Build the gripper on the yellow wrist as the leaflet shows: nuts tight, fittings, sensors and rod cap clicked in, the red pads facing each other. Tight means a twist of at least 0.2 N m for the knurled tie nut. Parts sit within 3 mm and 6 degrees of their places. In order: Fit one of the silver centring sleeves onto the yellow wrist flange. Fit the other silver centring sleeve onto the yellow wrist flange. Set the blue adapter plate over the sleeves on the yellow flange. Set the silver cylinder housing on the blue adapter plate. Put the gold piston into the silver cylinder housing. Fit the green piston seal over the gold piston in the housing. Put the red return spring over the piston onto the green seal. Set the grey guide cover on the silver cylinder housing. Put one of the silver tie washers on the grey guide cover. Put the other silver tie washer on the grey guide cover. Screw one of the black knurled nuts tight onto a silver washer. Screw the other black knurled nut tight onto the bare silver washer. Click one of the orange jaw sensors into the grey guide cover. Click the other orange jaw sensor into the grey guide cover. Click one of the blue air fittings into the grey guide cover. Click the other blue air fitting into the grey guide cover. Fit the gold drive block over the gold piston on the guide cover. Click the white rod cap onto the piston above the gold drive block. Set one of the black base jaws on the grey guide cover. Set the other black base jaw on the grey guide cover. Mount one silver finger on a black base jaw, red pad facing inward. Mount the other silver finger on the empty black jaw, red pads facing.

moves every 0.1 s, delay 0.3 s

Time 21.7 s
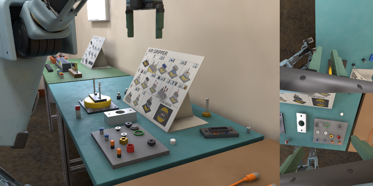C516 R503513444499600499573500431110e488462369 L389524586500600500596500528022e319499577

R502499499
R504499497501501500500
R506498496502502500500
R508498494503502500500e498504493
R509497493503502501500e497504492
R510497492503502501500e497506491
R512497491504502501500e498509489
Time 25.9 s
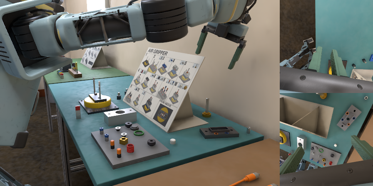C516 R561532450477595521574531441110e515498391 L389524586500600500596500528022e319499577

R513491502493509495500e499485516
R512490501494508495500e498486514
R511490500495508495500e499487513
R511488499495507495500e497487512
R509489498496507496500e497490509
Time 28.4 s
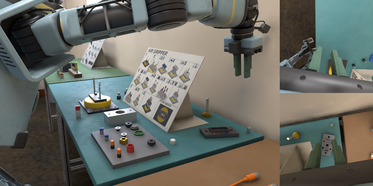C516 R588551451519598511549500413025e516496398 L389524586500600500596500528022e319498577

R515544498504500492500
R511541499503500494500
R506535499503500495500
R502526500
R501518500
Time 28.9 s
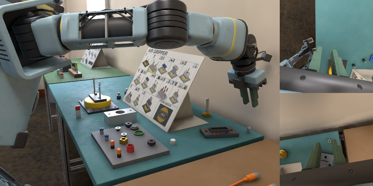C516 R596573450533593518549500413025e516504396 L389524586500600500596500528022e319498577

R500509501
hold
R500500499
hold
R500500499500500500503
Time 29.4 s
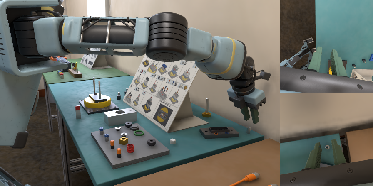C516 R597586450537591521549500413025e517510397 L389524586500600500596500528022e319498577

R499503500498500502500
R498505500497500505496
R497507500496500508500
R496508498495500510500
R496509499495500509500
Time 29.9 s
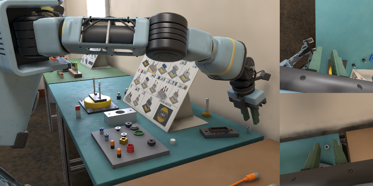C516 R597586450536591520549500413028e517511398 L389524586500600500596500528022e319498577

R497510499496500506500
R498510500498500503500
R499509499
R500506500
hold
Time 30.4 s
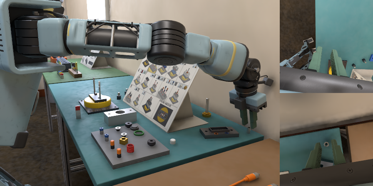C516 R595591449522597512549500413024e518515409 L389524586500600500596500528022e319498577

hold
hold
R500499500500500500476
hold
R500500500
hold
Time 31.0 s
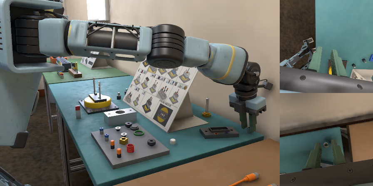C516 R595594449521597512549500413024e517517410 L389524586500600500596500528022e319498577

hold
hold
R500495500
R500486500500499500500
R498473500500497500500e501481490
R496461501500495500500e500475485
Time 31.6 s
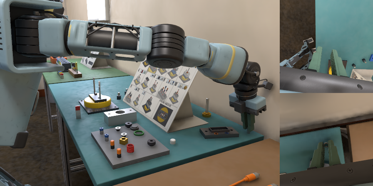C516 R595593449521597512549500413011e517517410 L389524586500600500596500528022e319498577

R492453500500493500500e499473480
R486451500500491501500
R480451501500490501500
R473455502500489500500
R465459502500489500500
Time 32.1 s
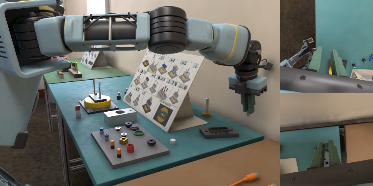C516 R592571449520597514559499419011e517503400 L389524586500600500596500528022e319498577

R458466501500489501500
R453474502500488501500e487495467
R449482502500487501500e488499470
R446489502500486501500e488505471
R445495502500486501500
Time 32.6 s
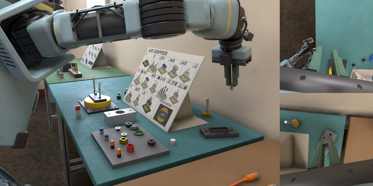C516 R574551450518597518573499431011e513497385 L389524586500600500596500528022e319498577

R444497503500486501500
R444500504499486501500
R444501508500485501500
R444501511500485501500
R445501513500485501500
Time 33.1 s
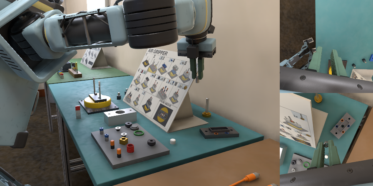C516 R545547451513597521588499452011e506500370 L389524586500600500596500528022e319498577

R446501517500485501500
R448501521500485501500
R449501525500485501500
R451500529500485501500
R453500532500485501500e514479536
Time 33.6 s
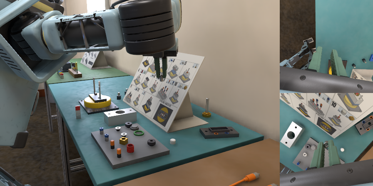C516 R515547457507597524598499478011e505502366 L389524586500600500596500528022e319498577

R455500535500485501500e513474543
R458500538500485501500
R461500540500485500500
R463499543501486500500
R464500544501487501500e502484558
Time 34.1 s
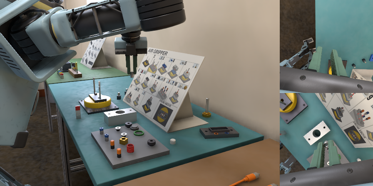C516 R489547473499597524600499507011e511492383 L389524586500600500596500528022e319498577

R466500545500487501500e498487559
R467500545500487500500e493490560
R467501545501488500500e490494557
R468505544501488500500e487497554
R469513542501489500500
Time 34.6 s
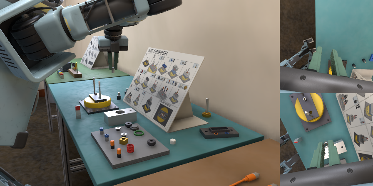C516 R469547496493597522595500532011e513483415 L389524586500600500596500528022e319498577

R472524538501490500500
R479536530500490500500
R487544520500491500500e492523529
R493546510501493500500
R498539504501496500500
